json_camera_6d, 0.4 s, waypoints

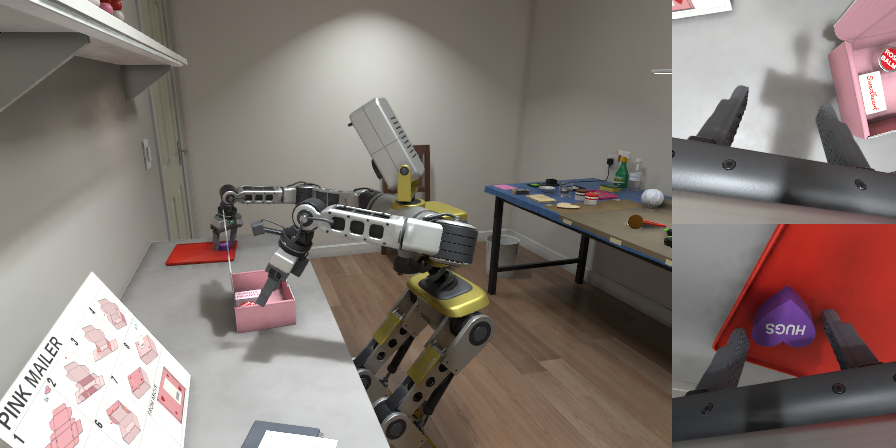R -430 77 1722, -19 88 43, -57 25 -78, 71. L -151 150 988, -47 82 34, 17 -29 94, 66. Base. Camera 1390, -2 -96 -29
{"right": {"position": [-0.430, 0.077, 1.722], "rotation": [0.798, 0.392, -0.458, -0.573, 0.254, -0.779], "gripper": 0.071}, "left": {"position": [-0.151, 0.150, 0.988], "rotation": [-0.867, -0.499, -0.002, 0.167, -0.294, 0.941], "gripper": 0.066}, "base": [0.000, 0.000, 0.000]}

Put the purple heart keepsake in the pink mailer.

{"right": {"position": [-0.430, 0.078, 1.722], "rotation": [0.797, 0.392, -0.459, -0.573, 0.253, -0.779], "gripper": 0.048}, "left": {"position": [-0.151, 0.151, 0.988], "rotation": [-0.867, -0.499, -0.002, 0.167, -0.294, 0.941], "gripper": 0.066}, "base": [0.000, 0.000, 0.000]}
